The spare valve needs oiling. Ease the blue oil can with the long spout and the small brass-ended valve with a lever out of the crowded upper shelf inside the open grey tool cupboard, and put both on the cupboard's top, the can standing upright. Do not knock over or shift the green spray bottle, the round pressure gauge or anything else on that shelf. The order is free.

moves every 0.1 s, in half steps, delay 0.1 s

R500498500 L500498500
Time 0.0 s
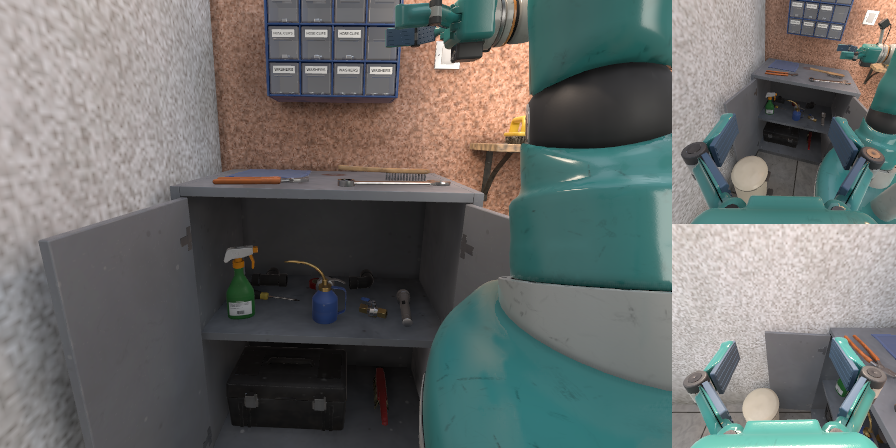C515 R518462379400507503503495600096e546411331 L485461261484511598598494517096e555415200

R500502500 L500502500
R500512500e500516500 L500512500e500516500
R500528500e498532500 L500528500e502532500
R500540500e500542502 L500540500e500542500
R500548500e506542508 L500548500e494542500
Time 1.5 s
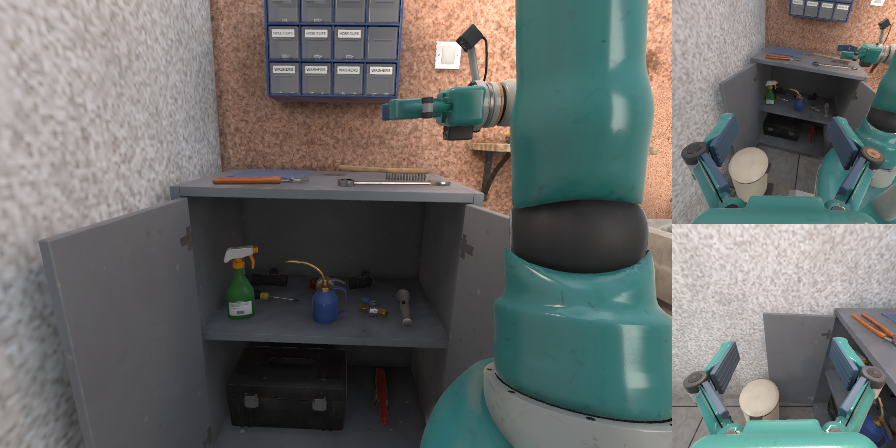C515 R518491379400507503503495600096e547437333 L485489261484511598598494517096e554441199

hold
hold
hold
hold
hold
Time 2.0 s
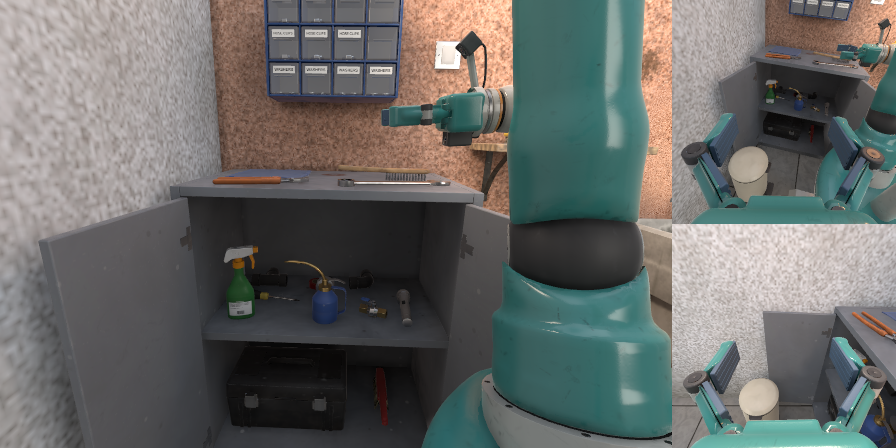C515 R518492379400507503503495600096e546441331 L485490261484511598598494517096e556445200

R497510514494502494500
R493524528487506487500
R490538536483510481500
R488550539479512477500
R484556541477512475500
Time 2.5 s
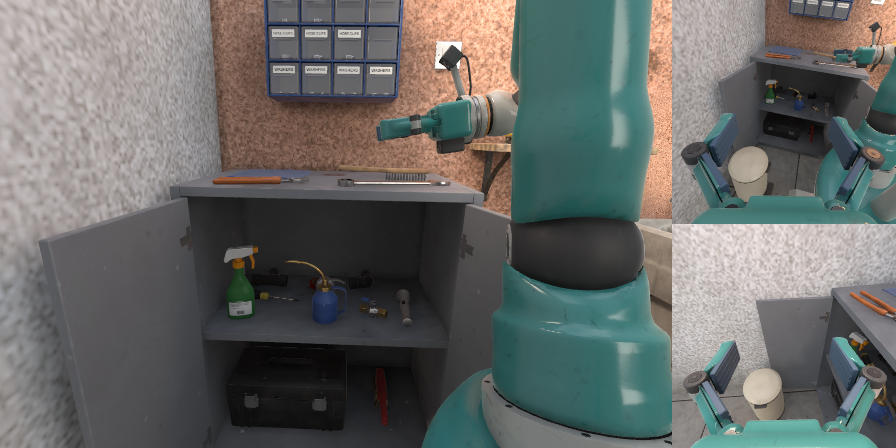C515 R516499385402519507508505600096e549441332 L485490261484511598598494517096e555445200

R484560539477514475500
R484562535477516475500
R484564533477518475500
R485566531477520477500
R485566527477520477500
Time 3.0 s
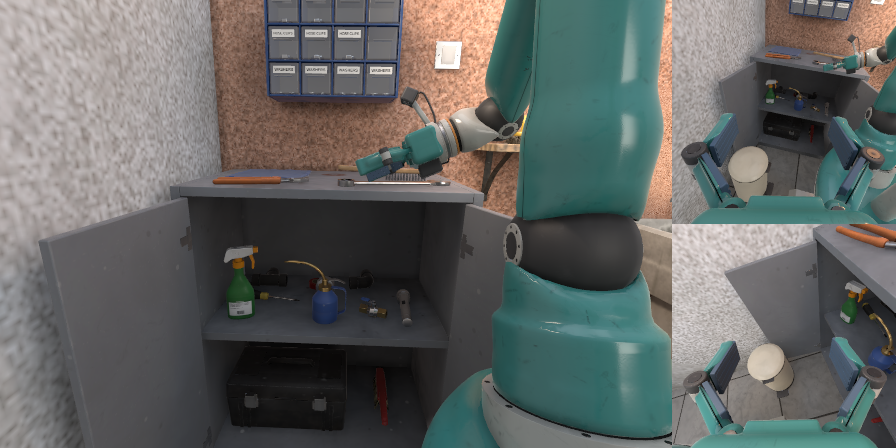C515 R511516395410542513524523594096e556441336 L485490261484511598598494517096e555445200

R485566523477520475500
R485566521479520477500
R483568519479520479500
R483570517479522479500
R481570515479522479500
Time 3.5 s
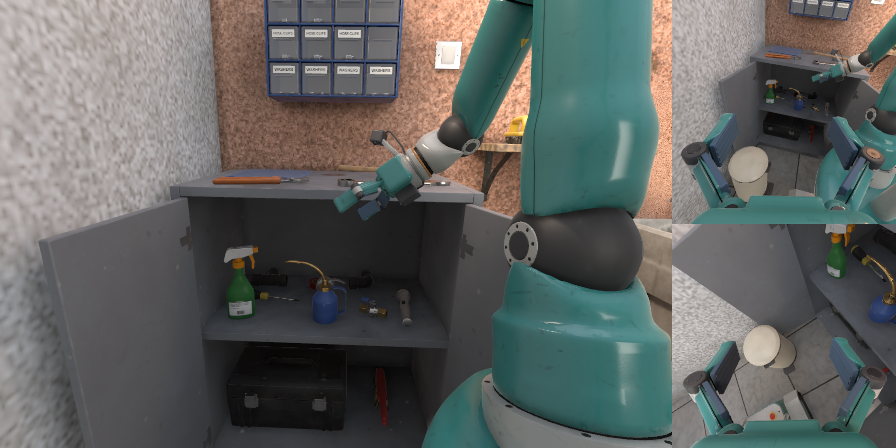C515 R506535401425563517547534582096e560442345 L485490261484511598598494517096e555445200

R479570511479522479500
R480570509479524479500
R480568509481524479500
R480568507483524479500
R482568507483524479500
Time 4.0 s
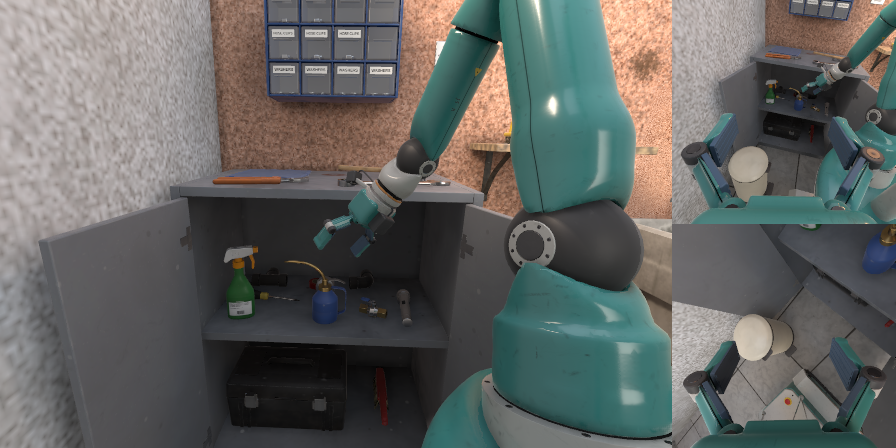C515 R500555404443580518570536562096e556447360 L485490261484511598598494517096e555445200

R482566509485524477500
R481564511487526477500
R481560513491528478500
R483556519493528478500
R483550525497528480500
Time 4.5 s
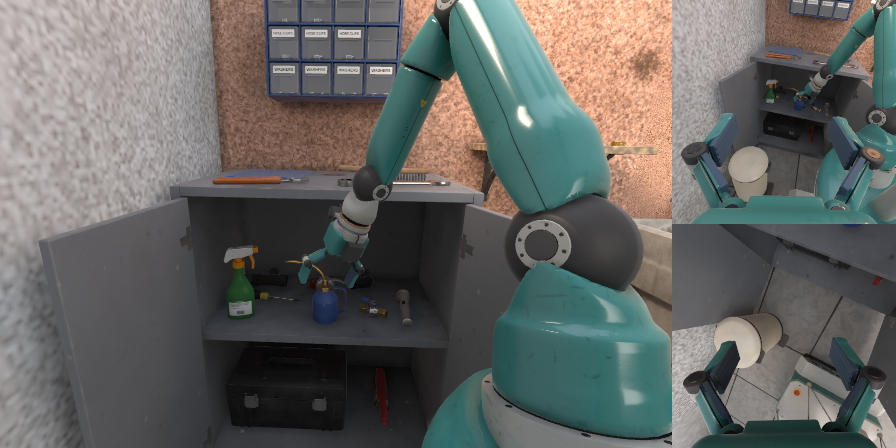C515 R495574407467592518589525538096e544456375 L485490261484511598598494517096e555445200

R482544533501530482500
R482538541503532482500
R484532547507532484500
R484526551509532486500
R481520557513532487500
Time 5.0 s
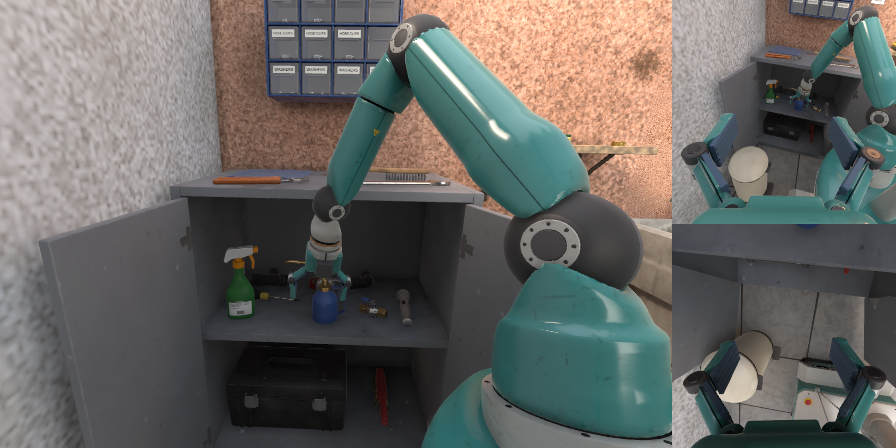C515 R490586417489596527599508510096e531468383 L485490261484511598598494517096e556445200

R483516561515532489500
R483512563514532491500
R485506565516532493500
R485502567518530493500
R487498567518530493500
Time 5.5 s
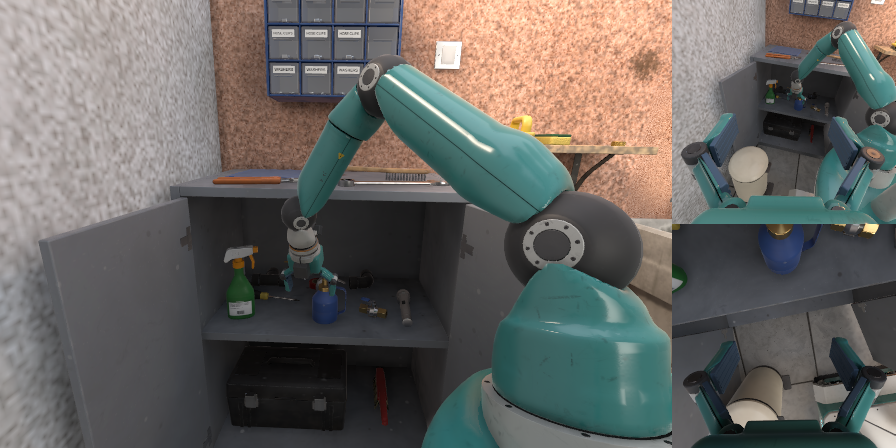C515 R485590434509591540598500479096e520480387 L485490261484511598598494517096e555445200

R489494564518528493500
R491490556516524495500
R494490548514522495500
R496490538512518497500
R497492528510512498500
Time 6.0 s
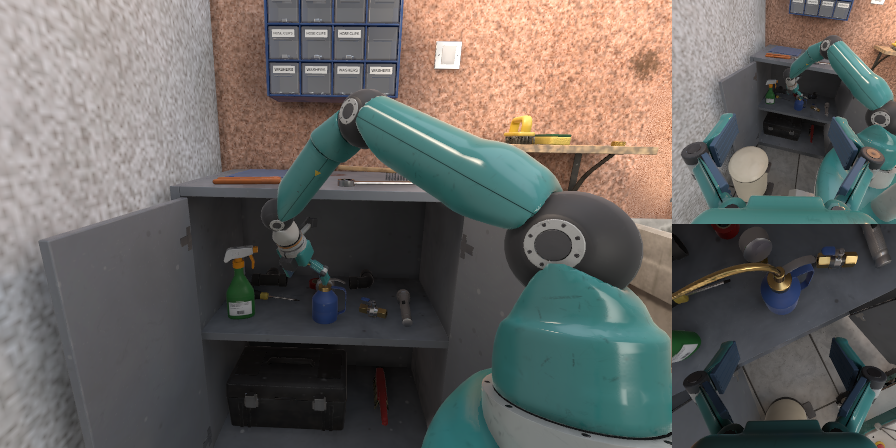C515 R482589449525584548590499456096e513492390 L485490261484511598598494517096e555445200

R499492514506506498500
R502496504
hold
hold
hold
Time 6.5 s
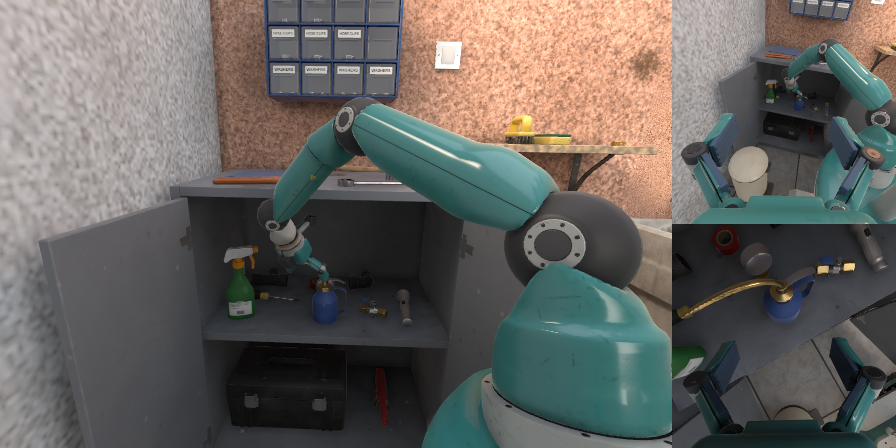C515 R482588452528582550588500452096e511495390 L485490261484511598598494517096e555445200

hold
R500496500
R500494500
hold
hold
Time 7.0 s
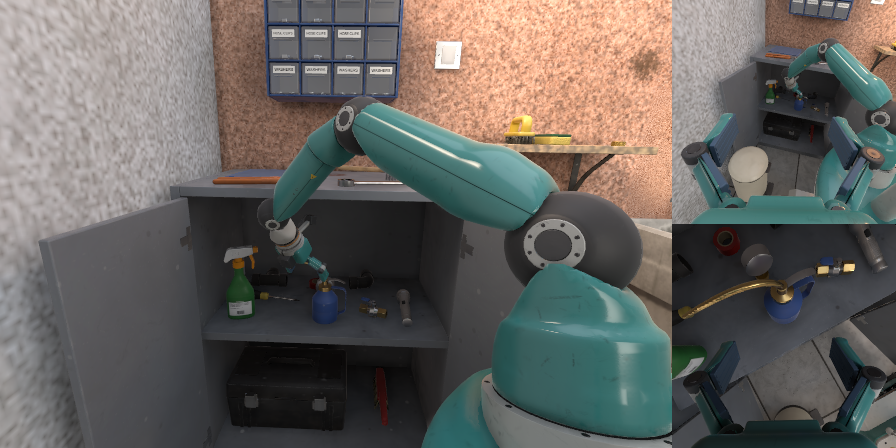C515 R482588452527582550588500452096e511494390 L485490261484511598598494517096e555445200

hold
R508518510
R515538523
R519550531
R519554533
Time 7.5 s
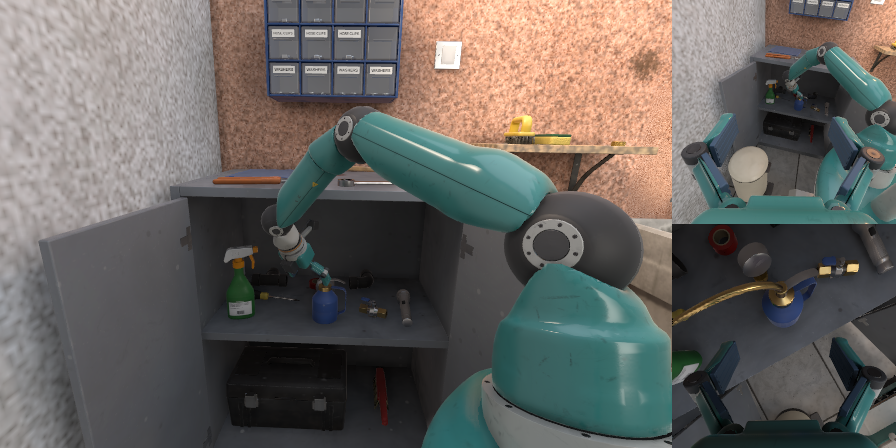C515 R484594455528582550588500452096e511498392 L485490261484511598598494517096e555445200

R521554533
R520556535
R520556535
R520554535502500502500
R521548533
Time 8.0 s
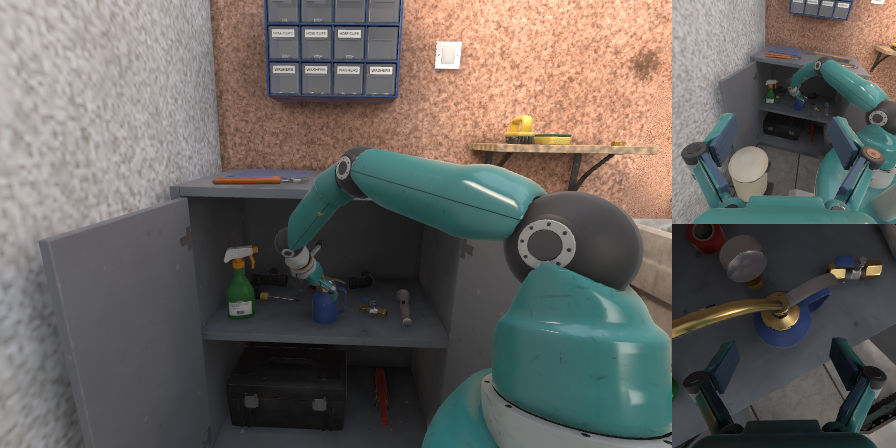C515 R489610465528582550588500452096e512514397 L485490261484511598598494517096e555445200

R517544529
R513538525
R511530519500500500500
R509522514
R508516510
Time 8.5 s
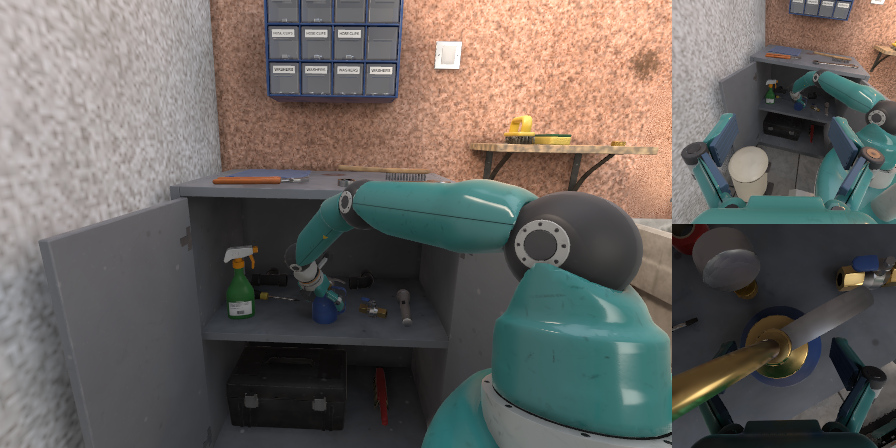C515 R493621472528582550588500452096e514529398 L485490261484511598598494517096e555445200

R504508506
hold
hold
R500498498500500500469
hold
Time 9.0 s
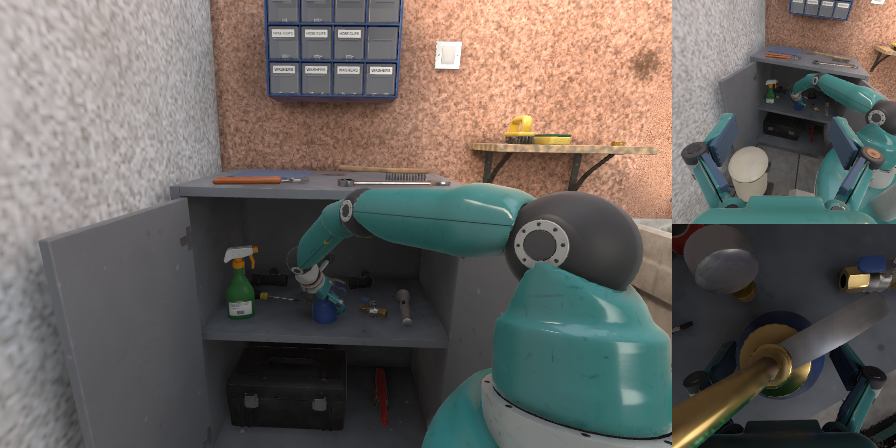C515 R494623473527582550588500452096e514533398 L485490261484511598598494517096e555445200

hold
hold
hold
R502498500
hold
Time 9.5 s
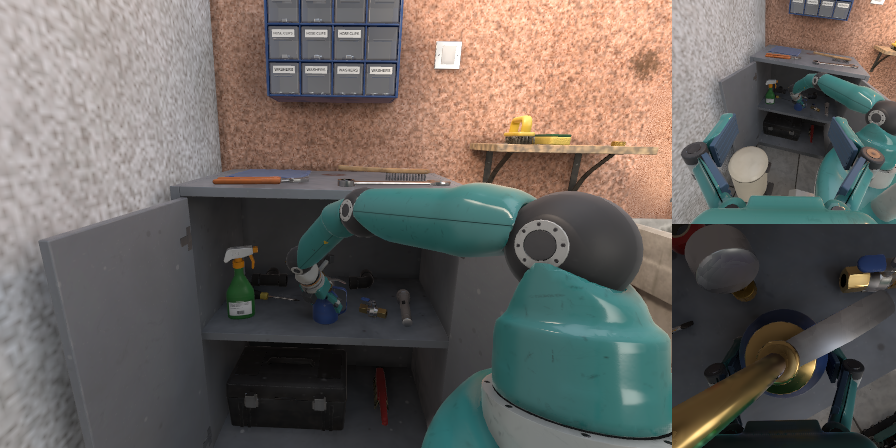C515 R494623473527582550588500452076e514533398 L485490261484511598598494517096e555445200

hold
R502496500
R502486500
R500472500
R498460502
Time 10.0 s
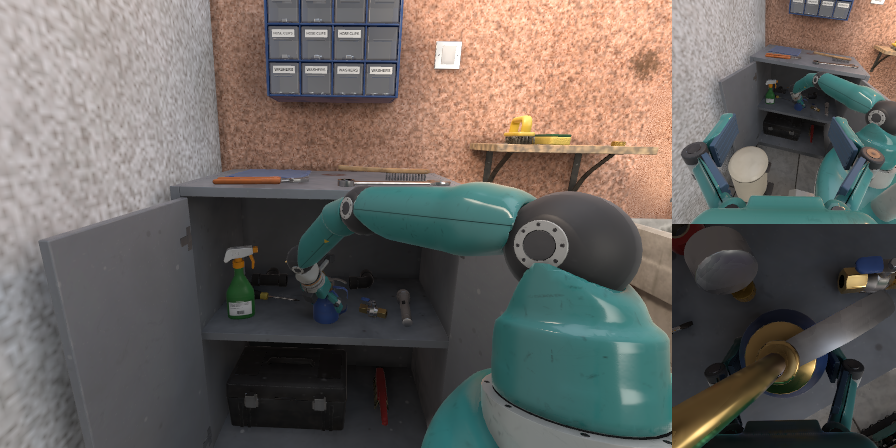C515 R494622473527582550588500452075e514532399 L485490261484511598598494517096e555445200

R498458500
R500470500
hold
hold
hold
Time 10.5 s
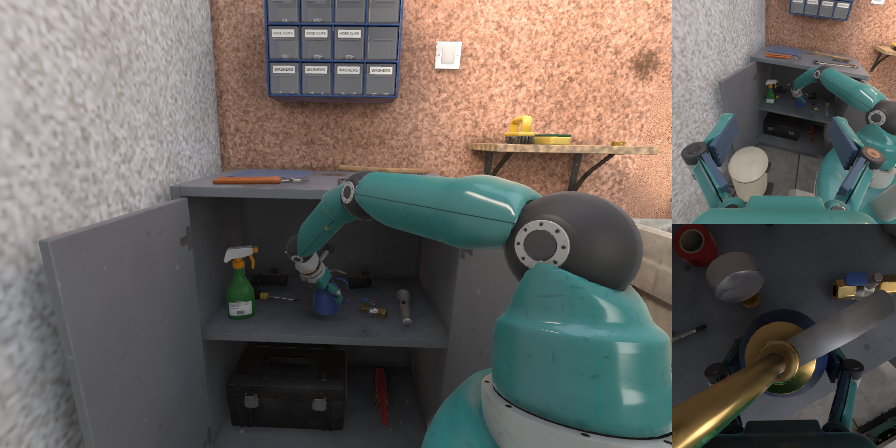C515 R494615473527582550588500452075e515525399 L485490261484511598598494517096e555445200

R497482478
R492466454
R489450433500498500500
R492446420
R490442411
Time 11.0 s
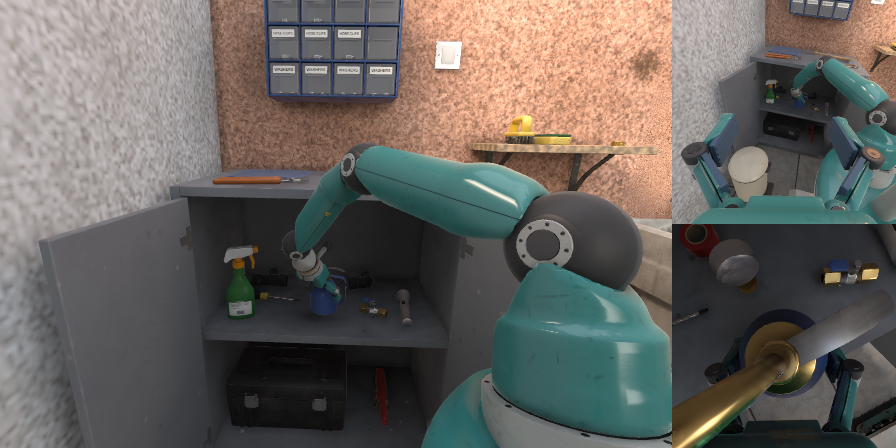C515 R492608462527582551588501453075e514512398 L485490261484511598598494517096e555445200

R490440409500498498500
R492436412
R492434414498498500500
R494428418498498500500
R496422424
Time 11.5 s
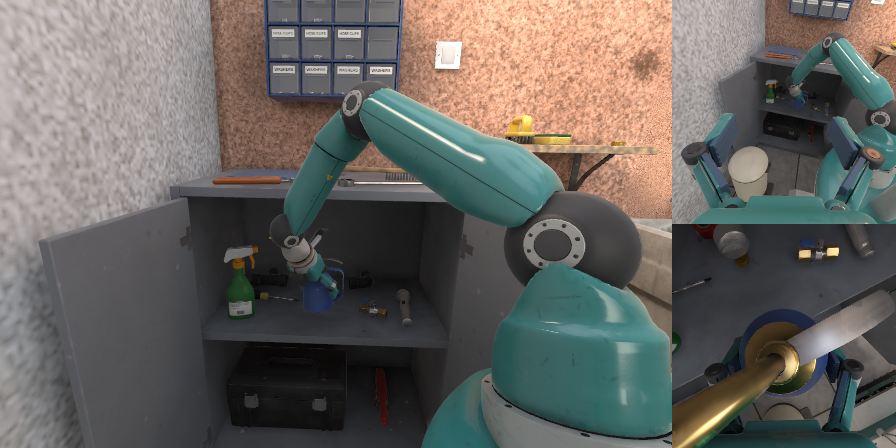C515 R490592438525582552589501455075e514489389 L485490261484511598598494517096e555445200

R495414432500498498500
R497408442500496498500
R498402450498496500500
R500400458498496500500
R500396466
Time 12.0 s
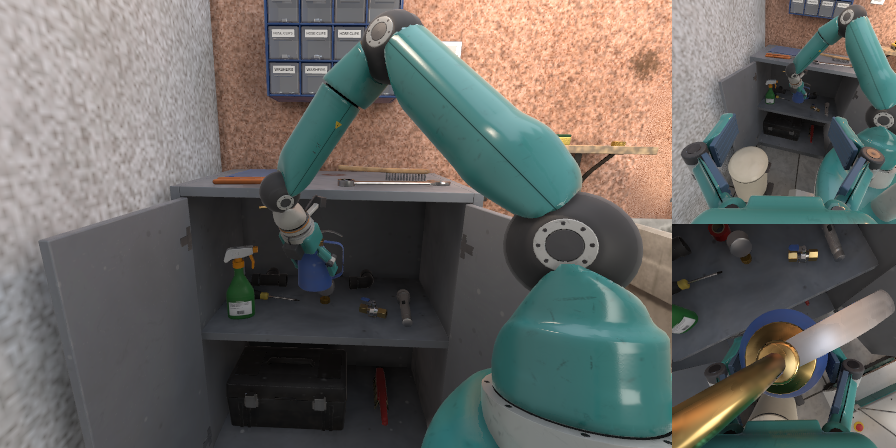C515 R489568422524582552591501458075e520468377 L485490261484511598598494517096e555445200

R499392472500496498500
R501390480
R503390488500496500500
R502390498500494500500
R504390508500494500500
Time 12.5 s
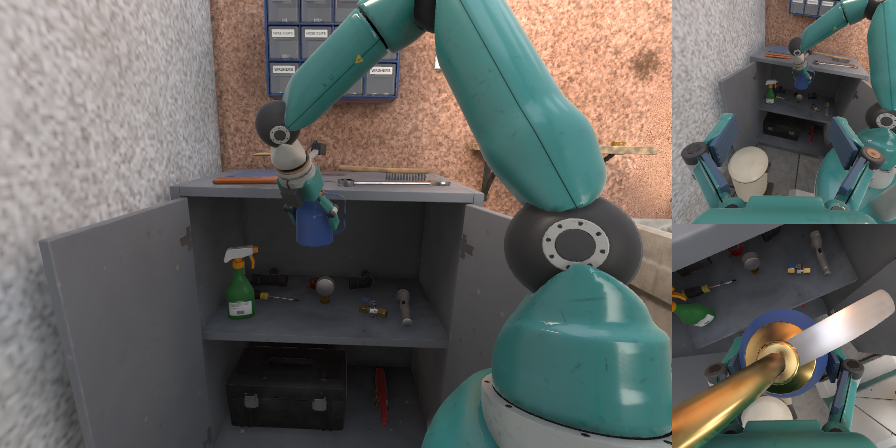C515 R490539416522582553592500462075e534454367 L485490261484511598598494517096e555445200

R505392522500496500500
R504398536500494500500
R506410554500494500500
R509420570502494500500
R510436585502494498500
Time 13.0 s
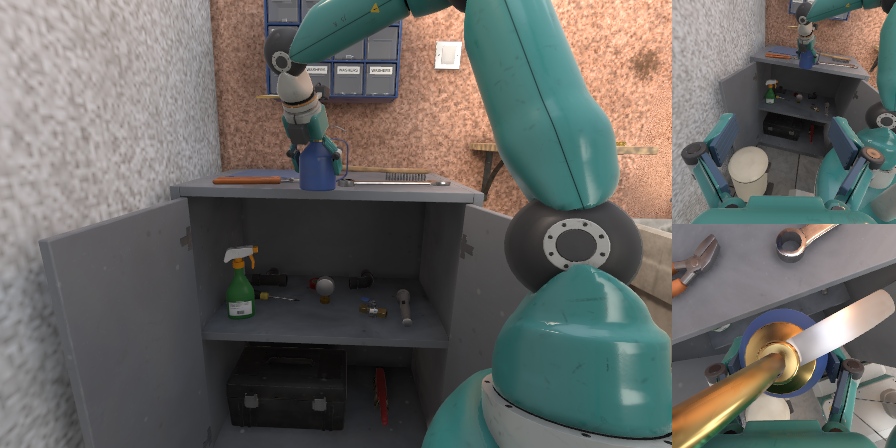C515 R491513426518582554594500467075e543450363 L485490261484511598598494517096e555445200

R512448593502494498500
R514460597502494500500
R515468601502494500500
R517476603502494500500
R519486601
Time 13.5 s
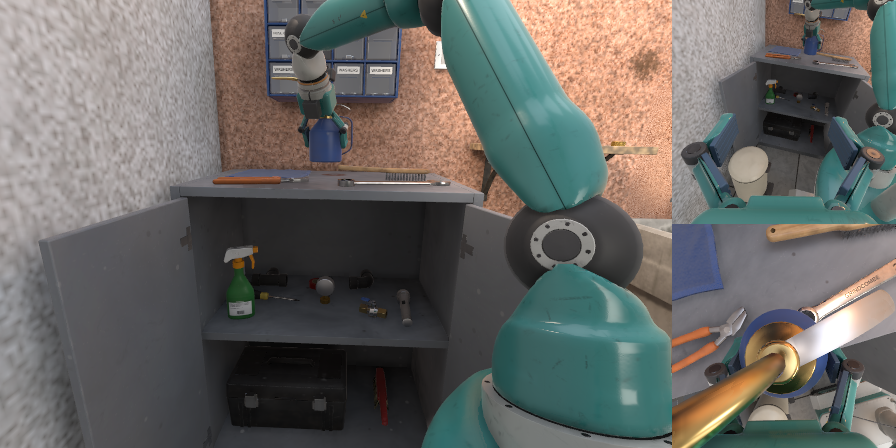C515 R494502452516582555596500472075e538455370 L485490261484511598598494517096e555445200

R518502591502496500500
R516518579
R513536561504498500500
R508550544502498500500
R505550526
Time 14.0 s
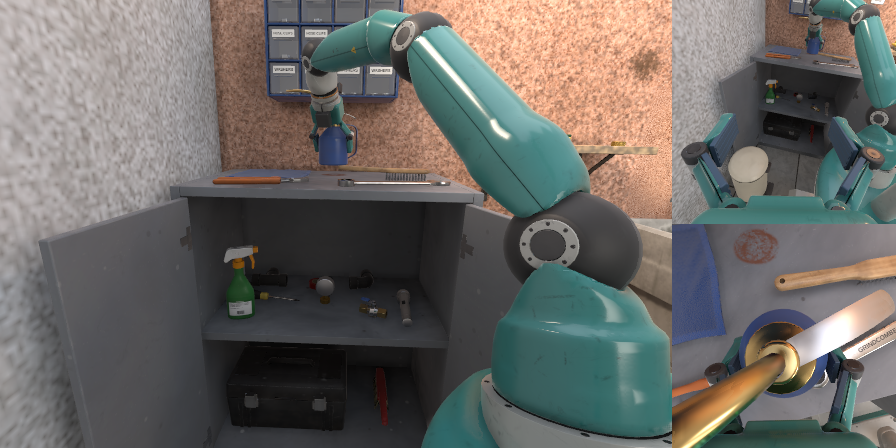C515 R498507474514582556597500475075e531467383 L485490261484511598598494517096e555445200

R503546512
R500538502
R500526500
R500512500
hold
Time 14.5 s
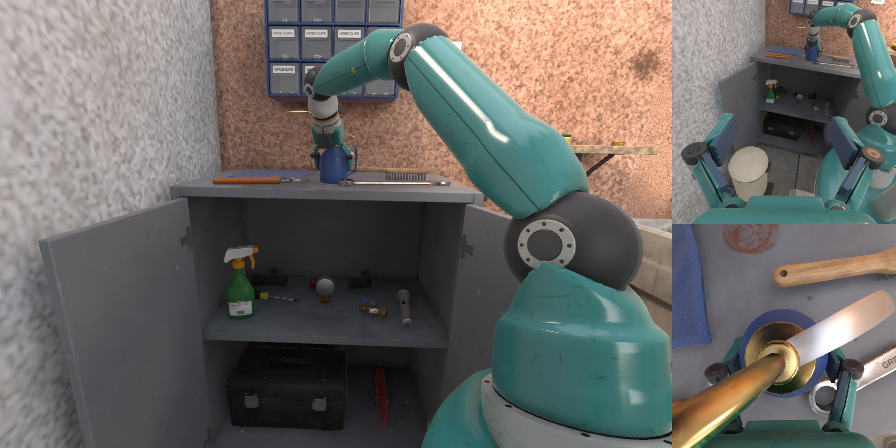C515 R498518477514582556597500475076e531470385 L485490261484511598598494517096e555445200

hold
hold
R500502500500500500520
hold
hold
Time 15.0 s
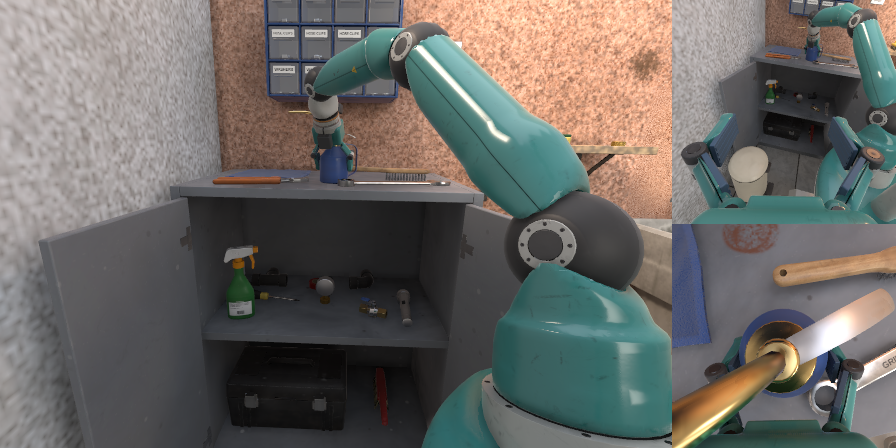C515 R498518476514582556597501475075e532470385 L485490261484511598598494517096e555445200

hold
hold
hold
R500488494
R497472482
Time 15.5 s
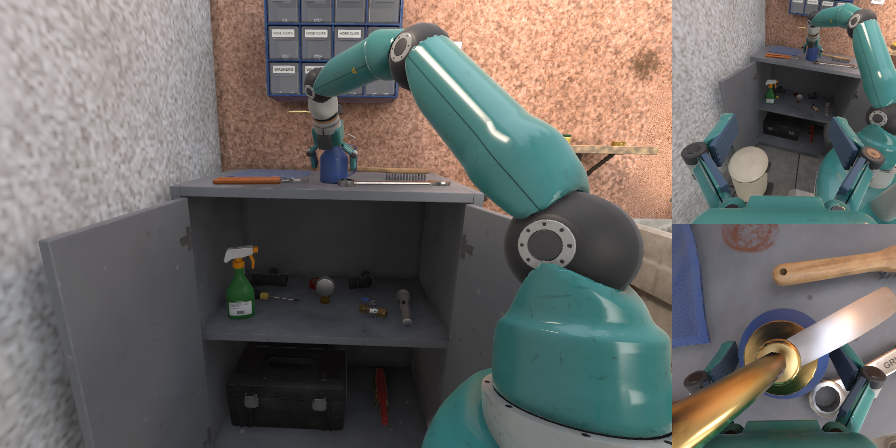C515 R498519476514582556597500475096e531470385 L485490261484511598598494517096e555445200

R493454472
R492446466
R492450462
R494460458500498500500
R498478446502498498500
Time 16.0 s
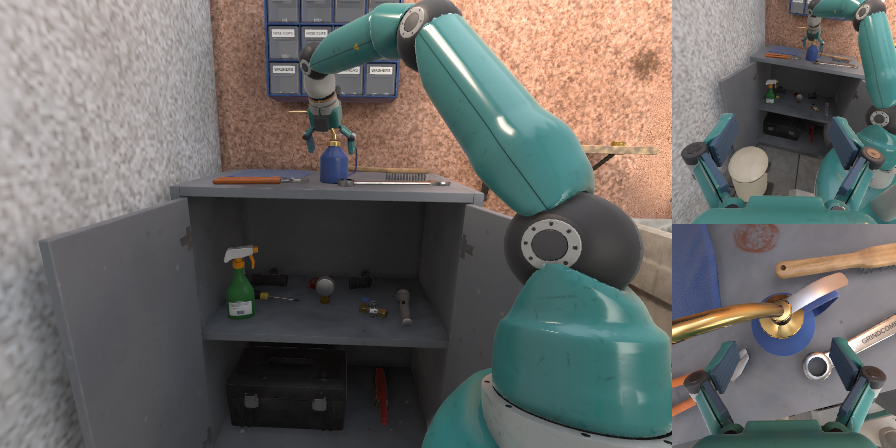C515 R496507468514582556597501476096e533464380 L485490261484511598598494517096e555445200

R503496426506498498500
R508516410508496498500
R511532402508496498500
R512550404506498498500
R514562411506500496500
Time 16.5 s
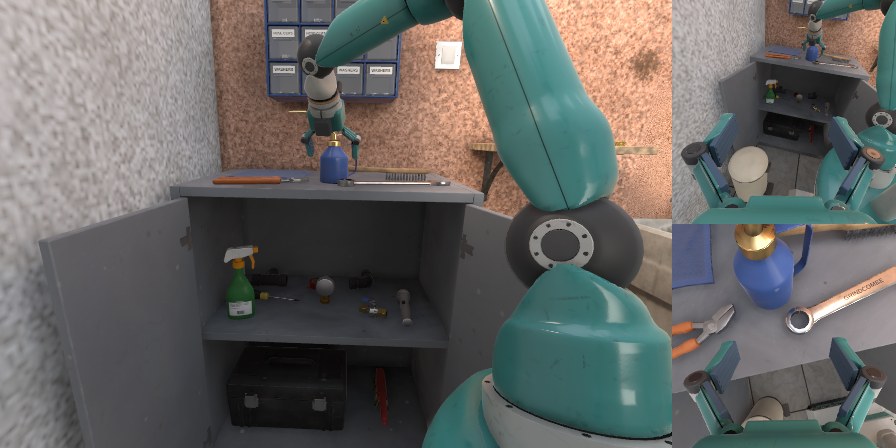C515 R498511445513577562598501479096e544451366 L485490261484511598598494517096e555445200

R516572419506500496500
R517580427506502498500
R519590439506504498500
R520598453506506498500
R519604471504508498500
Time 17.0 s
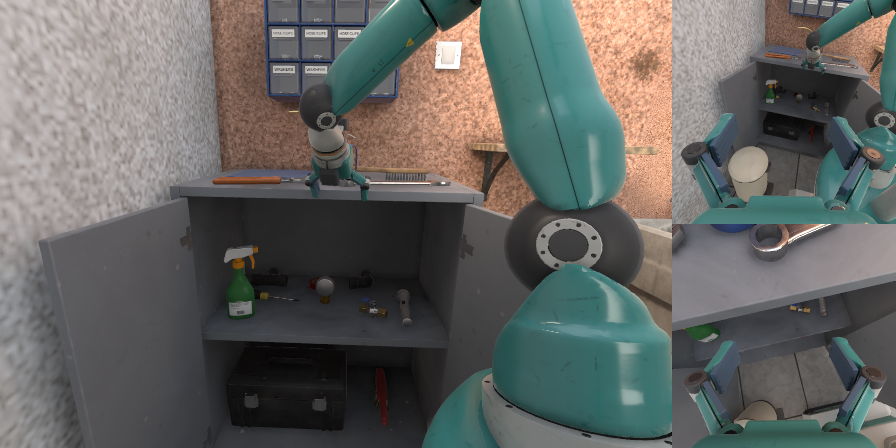C515 R503533426516572568597500478096e548448362 L485490261484511598598494517096e555445200

R521606487504508498500
R524606501502508498500
R525604513500508500500
R525602525500508500500
R524598537500506500500
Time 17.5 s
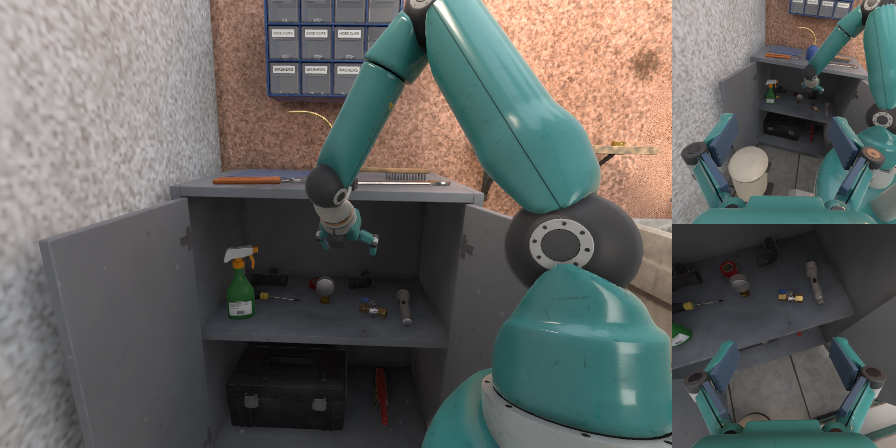C515 R509562425521569569596500471096e534458373 L485490261484511598598494517096e555445200

R524594545498506502500
R526590551498506502500
R527588557498506502500
R527584563496504502500
R529578567494504502500
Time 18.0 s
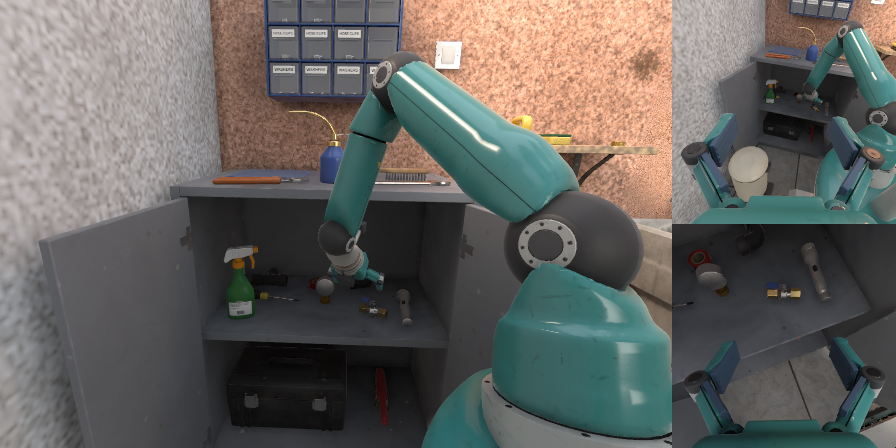C515 R516589439525571566594500465096e526478390 L485490261484511598598494517096e555445200

R529572571494504504500
R527564571494502504500
R525554567496500504500
R521542559496500504500
R518530549496500502500
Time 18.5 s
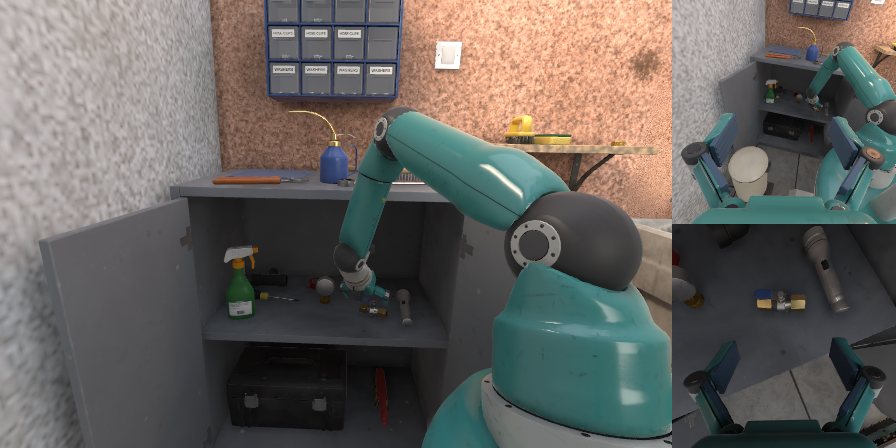C515 R523608457525575561593500462096e529497401 L485490261484511598598494517096e555445200

R512518535498500502500
hold
R500496504
hold
hold
